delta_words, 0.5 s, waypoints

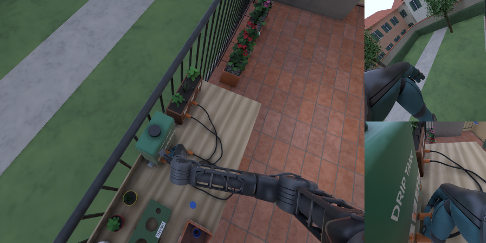R -61 803 198, -58 81 11, 60 34 72, 0, tips 12 36 106, 18 58 111, 7 45 63, -10 44 56. L -445 135 185, 0 100 0, 33 0 -95, 96, tips 15 12 123, 21 -106 124, 4 -106 125, -13 -107 122. Base. Head -19 66. Camera 850, 0 91 41, 100 0 0

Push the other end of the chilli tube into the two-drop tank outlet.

R left 16 up 6 away 12 cw 5 close 1t509524482i508469473m500500500r500500500 L left 2 up 2 away 2 tipaway 0 B500500500 E500500
